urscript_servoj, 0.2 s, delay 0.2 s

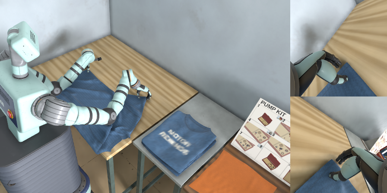R joints 57 17 -21 69 36 -116 107, 650 -206 24, -1 0 -100, 71 -71 -1, 36, tips 13 15 105, 17 64 105, 4 63 105. L joints 46 -12 17 89 -7 -131 109, 547 258 25, 0 0 -100, -18 -98 0, 35, tips 13 -15 104, 18 -64 106, 3 -63 106. Torso joints 210. Base. Camera -207 -1027 1174, 52 49 -69, 72 -70 5
servoj([0.9952, 0.3047, -0.3640, 1.2046, 0.6321, -2.0197, 1.8594]) # right
rq_move(141) # right
set_thumb([0.013, 0.015, 0.105]) # right
set_index([0.017, 0.064, 0.105]) # right
set_middle([0.004, 0.063, 0.105]) # right
servoj([0.7947, -0.2063, 0.2964, 1.5483, -0.1302, -2.2909, 1.9080]) # left
rq_move(143) # left
set_thumb([0.013, -0.015, 0.104]) # left
set_index([0.018, -0.064, 0.106]) # left
set_middle([0.003, -0.063, 0.106]) # left
set_torso([0.210])
set_base([0.000, 0.000, 0.0000])

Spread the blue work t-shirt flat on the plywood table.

servoj([0.9928, 0.3058, -0.3698, 1.2065, 0.6245, -2.0113, 1.8618]) # right
rq_move(140) # right
servoj([0.7925, -0.2038, 0.2969, 1.5442, -0.1309, -2.2914, 1.9175]) # left
set_thumb([0.013, -0.016, 0.104]) # left
